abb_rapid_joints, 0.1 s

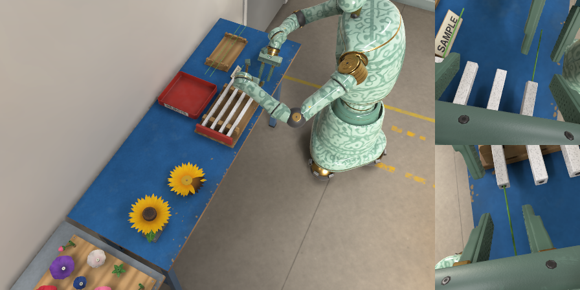R joints 74 8 -64 99 -148 83 -21, 518 136 60, 17 64 -75, 96 -27 -1, 37. L joints 71 43 -42 86 -110 107 -104, 575 186 90, -10 -72 -69, -98 20 -6, 110. Torso joints 164. Base. Camera 386 1567 1621, 15 -53 -84, -98 -21 -4
T_ROB_R: MoveAbsJ [73.5,7.6,-64.4,98.5,-148.3,83.3,-21.5], vmax, fine, tool0;
T_ROB_R: g_MoveTo 36.6;
T_ROB_L: MoveAbsJ [71.1,43.0,-42.0,85.8,-109.8,107.5,-103.9], vmax, fine, tool0;
T_ROB_L: g_MoveTo 110.0;
Set_torso [163.6];
Set_base [0.0,0.0,0.0];

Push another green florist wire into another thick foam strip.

T_ROB_R: MoveAbsJ [75.5,13.0,-61.9,102.5,-144.1,85.6,-23.5], vmax, fine, tool0;
T_ROB_R: g_MoveTo 50.7;
T_ROB_L: MoveAbsJ [71.2,42.9,-42.0,85.7,-109.9,107.5,-103.9], vmax, fine, tool0;
